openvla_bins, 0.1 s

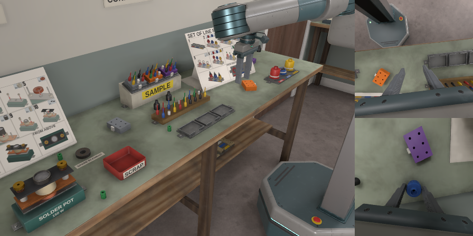R 387 -435 1938, 0 86 51, -90 23 -38, 56. L 292 -179 1310, -1 86 52, -67 38 -64, 62. Base. Camera 651, 0 -86 -52

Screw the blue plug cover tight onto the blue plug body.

128 128 128 128 128 128 87 128 128 128 128 128 128 123 128 128 128
